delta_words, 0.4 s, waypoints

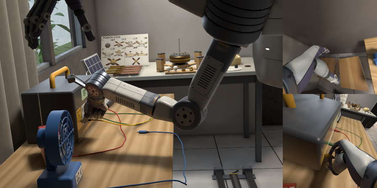R -238 435 1404, -42 90 7, 16 0 99, 1, tips 17 35 106, 20 57 108, 6 45 63, -10 43 56, -22 42 51. L -161 64 783, 0 100 0, 89 0 45, 96, tips 15 12 123, 21 -106 124, 4 -106 125, -13 -107 122, -28 -104 102. Base. Camera 502, -2 23 97, 100 7 0

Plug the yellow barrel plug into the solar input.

R left 3 down 1 near 1 tipaway 0 close 1t503515493i502484490m500499501r500500500l500500500 L left 1 down 1 tipaway 0 B500500500
